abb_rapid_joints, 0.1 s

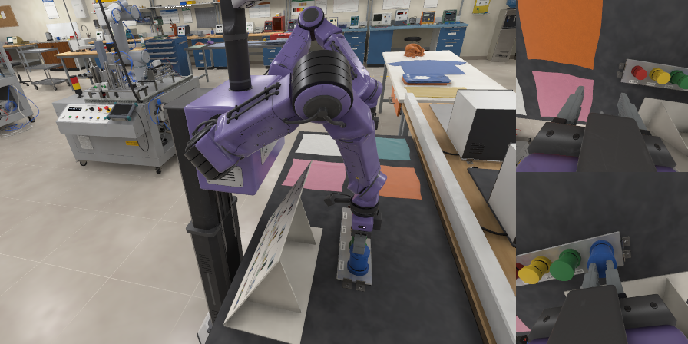R joints 128 12 29 118 -53 -39 80, 400 -118 892, 1 0 -100, -1 -100 0, 18. L joints 160 42 14 131 -43 -62 62, 382 254 1014, 1 0 -100, -1 -100 0, 64. Torso joints 798. Base. Camera 370 -780 1502, -31 81 -50, 95 31 -7
T_ROB_R: MoveAbsJ [128.5,11.7,29.0,117.9,-53.4,-38.6,80.2], vmax, fine, tool0;
T_ROB_R: g_MoveTo 17.7;
T_ROB_L: MoveAbsJ [159.8,41.5,13.6,131.1,-42.9,-61.6,61.7], vmax, fine, tool0;
T_ROB_L: g_MoveTo 63.9;
Set_torso [797.8];
Set_base [0.0,0.0,0.0];

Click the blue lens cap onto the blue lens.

T_ROB_R: MoveAbsJ [127.1,11.1,28.6,117.0,-53.9,-37.9,80.1], vmax, fine, tool0;
T_ROB_L: MoveAbsJ [159.3,41.4,14.0,130.3,-42.2,-62.1,61.3], vmax, fine, tool0;
Set_torso [796.0];
